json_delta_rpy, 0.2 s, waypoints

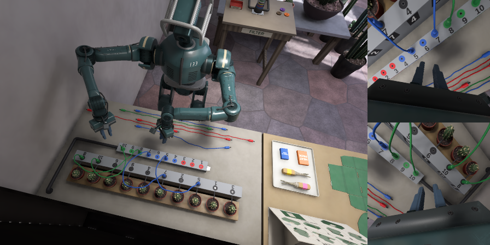R 529 -314 990, 29 6 -95, 78 -59 20, 22. L 469 -32 935, 25 -9 -96, -76 -64 -13, 22. Base. Camera 897 107 1919, -49 -4 -87, -18 98 6

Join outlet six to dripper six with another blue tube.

{"right": {"position": {"x": -30.7, "y": 18.5, "z": -4.9}, "rotation": {"roll": -7.3, "pitch": 4.8, "yaw": 3.8}}, "left": {"position": {"x": -11.8, "y": 56.8, "z": -9.0}, "rotation": {"roll": 7.6, "pitch": 5.3, "yaw": -2.7}}, "base": {"forward": 0.1, "left": 0.1, "turn_left": 0.0}}
